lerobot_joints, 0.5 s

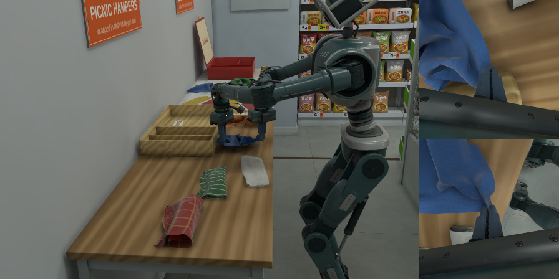R joints 67 13 -84 103 69 -94 153, 363 21 66, 0 2 -100, -90 -43 0, 2. L joints 80 16 -91 72 81 -83 -151, 527 57 71, 0 1 -100, 48 88 0, 2. Torso joints 417. Base. Camera 318 1829 706, 14 -93 -34, -99 -13 -4
{"right_j1.pos": 67.3, "right_j2.pos": 13.2, "right_j3.pos": -84.4, "right_j4.pos": 103.1, "right_j5.pos": 68.7, "right_j6.pos": -94.1, "right_j7.pos": 152.5, "right_grip.pos": 2, "left_j1.pos": 79.6, "left_j2.pos": 15.8, "left_j3.pos": -91.2, "left_j4.pos": 72.3, "left_j5.pos": 81.5, "left_j6.pos": -83.5, "left_j7.pos": -151.3, "left_grip.pos": 2, "t1.pos": 417.3, "forward.pos": 0.0, "left.pos": 0.0, "turn_left.pos": 0.0}

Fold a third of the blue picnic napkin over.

{"right_j1.pos": 74.2, "right_j2.pos": 20.9, "right_j3.pos": -78.7, "right_j4.pos": 111.9, "right_j5.pos": 77.6, "right_j6.pos": -99.8, "right_j7.pos": 138.8, "right_grip.pos": 0, "left_j1.pos": 85.5, "left_j2.pos": 19.0, "left_j3.pos": -88.7, "left_j4.pos": 80.5, "left_j5.pos": 84.6, "left_j6.pos": -88.7, "left_j7.pos": -141.8, "left_grip.pos": 0, "t1.pos": 418.1, "forward.pos": 0.0, "left.pos": 0.0, "turn_left.pos": 0.0}
